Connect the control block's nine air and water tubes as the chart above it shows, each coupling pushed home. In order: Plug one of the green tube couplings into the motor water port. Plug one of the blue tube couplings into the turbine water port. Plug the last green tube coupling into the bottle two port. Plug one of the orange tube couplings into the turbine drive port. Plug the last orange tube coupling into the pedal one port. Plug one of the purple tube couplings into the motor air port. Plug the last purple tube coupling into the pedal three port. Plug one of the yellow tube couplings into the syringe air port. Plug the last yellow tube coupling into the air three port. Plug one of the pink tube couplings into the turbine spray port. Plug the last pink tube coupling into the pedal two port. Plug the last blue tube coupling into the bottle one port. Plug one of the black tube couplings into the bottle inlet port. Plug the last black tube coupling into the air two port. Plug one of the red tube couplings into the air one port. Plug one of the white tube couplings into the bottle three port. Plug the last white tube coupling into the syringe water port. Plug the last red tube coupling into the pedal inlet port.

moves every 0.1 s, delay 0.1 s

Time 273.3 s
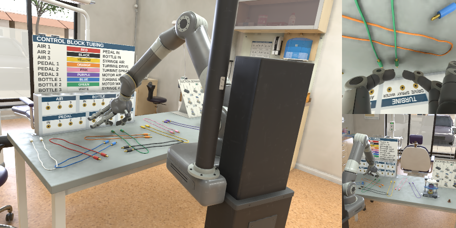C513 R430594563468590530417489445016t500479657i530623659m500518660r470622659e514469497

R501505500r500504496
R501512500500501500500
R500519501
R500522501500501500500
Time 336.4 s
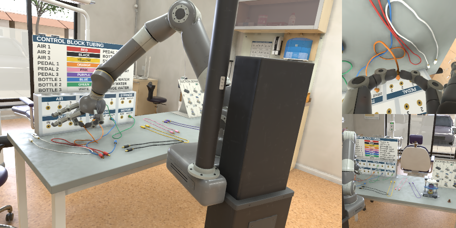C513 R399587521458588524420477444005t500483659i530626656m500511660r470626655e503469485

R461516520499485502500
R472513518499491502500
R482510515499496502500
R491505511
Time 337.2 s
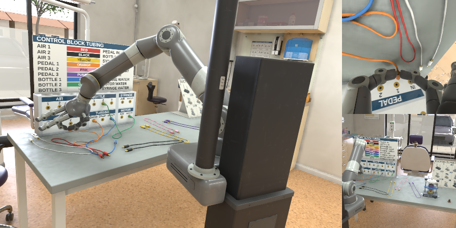C513 R381594530452587513434474430005t500483659i530626656m500511660r470626655e496483501

hold
hold
R498500503500501500500
R494500506499502499500
R490500509499504499500
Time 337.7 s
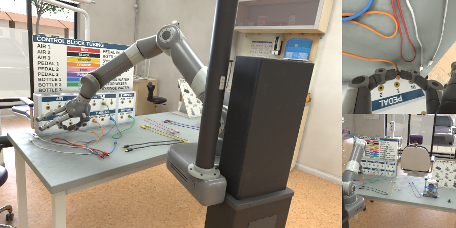C513 R380594531453587514433474431005t500483659i530626656m500511660r470626655e495484501

R488500511499505499500
R488499511499504499500
R490500511500503500500
R492501509500502500500
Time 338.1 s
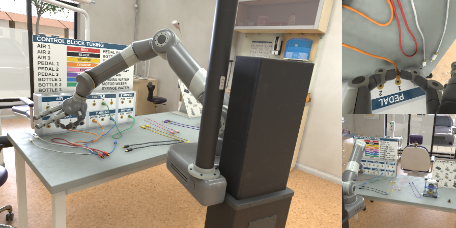C513 R375594536455588515428474436005t500483659i530626656m500511660r470626655e491489502

R494502506
R495501505
R496500505501499501500
R495499506501498501500
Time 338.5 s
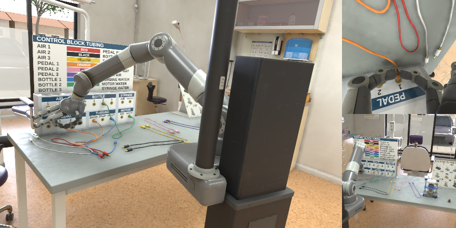C513 R372595538455588515428474436005t500483659i530626656m500511660r470626655e489492503

R493499507
R493499508501498501500
R493498510
R492499511501498501500
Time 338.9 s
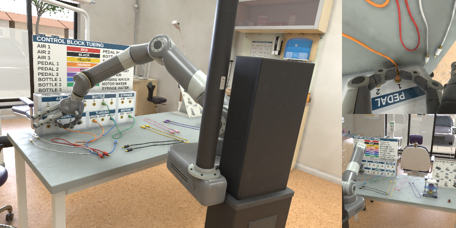C513 R371595539455588514429474434005t500482659i530626656m500510659r470626655e488494504

R492499510
hold
hold
hold
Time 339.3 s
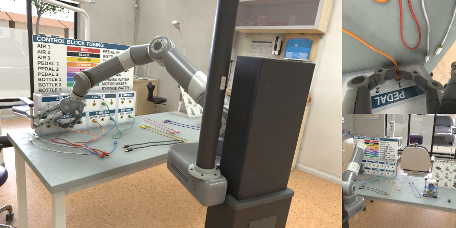C513 R370595540454588514430474433005t500482659i530626656m500510658r470626655e488494504

hold
Rr500499502
Rt500511493m500484490
R498500504t500503499m500496498r500499501
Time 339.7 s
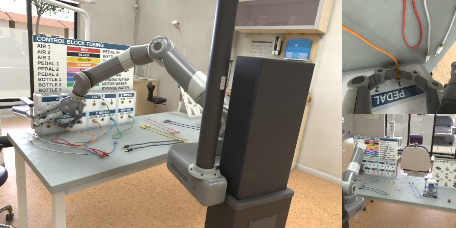C513 R370595540453587514431474432005t500482659i530626656m500510659r470628654e488494505

R499501502t500499500m500501500r500497503
R500501501t500497500m500503500r500496504
R501502500t500496500m500504500r500496504
Rt500496500
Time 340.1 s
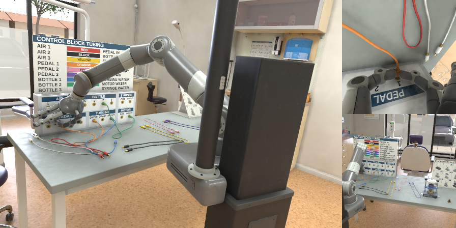C513 R370595540453587515431474432008t500480659i530626656m500511659r470626656e489494505

hold
R502501499499500499500t500499500
R504502498499499499500r500497502
R505503496500498500500t500501500r500497502
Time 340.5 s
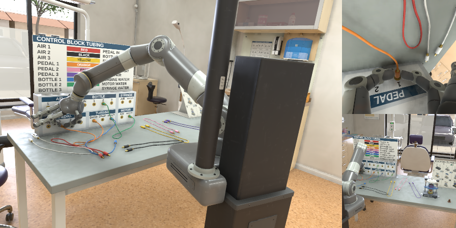C513 R371595540453587514432474432013t500478659i530626656m500514659r470624658e489493505

R505502495501497501500m500502501r500503497
R503502497t500502500i500499501r500504497
R501502500t500502499m500502501r500503498
Rt500502499
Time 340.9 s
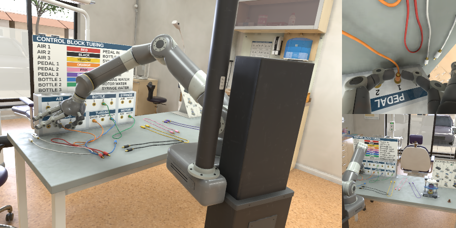C513 R372596538452587513434474429013t500479659i530625656m500515659r470626656e491493505

Rm500501500r500499501
R500500500
hold
hold
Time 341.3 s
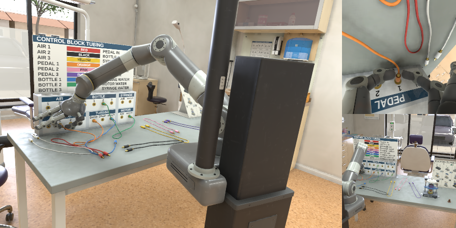C513 R372597538452587513434474429013t500480658i530625656m500516660r470625657e491493505

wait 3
Rt500505500m500496501
hold
Rt500505500m500495500
Rt500504500m500494500
Rt500499500m500494500
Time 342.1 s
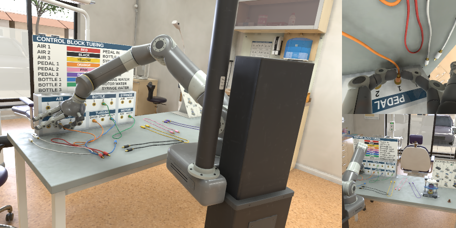C513 R372597538452587513434474430004t500485658i530625656m500512661r470625657e491493505

Rt500503498i500498502m500494497r500499501
Rt500509494i500495505m500485490r500496504
Rt500515491i500493506m500478485r500492507
R501500500t500515491i500493506m500478484r500491508
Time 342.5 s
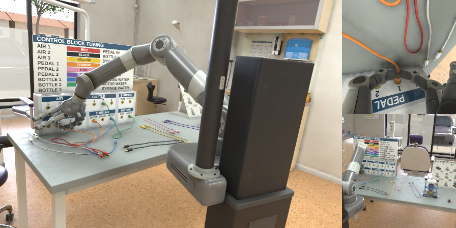C513 R372597538452587513434474430001t500485657i530621660m500509660r470621660e491493505

Ri500492506m500478485r500492507
Ri500492506r500491506
Rt500514492i500492506r500493505
Ri500492505
